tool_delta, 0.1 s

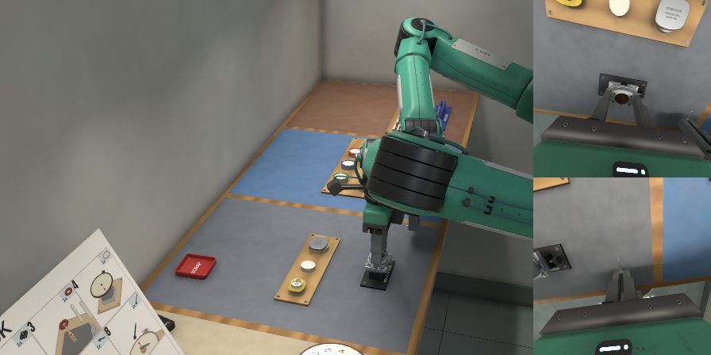R 294 780 1289, 0 100 0, 34 0 94, 6. L 198 763 1159, 1 100 0, 34 0 94, 41. Base. Camera 820, -2 45 89, 100 4 0

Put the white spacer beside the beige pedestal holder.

R500500500500500500494 L514497485500500500490 B500500500
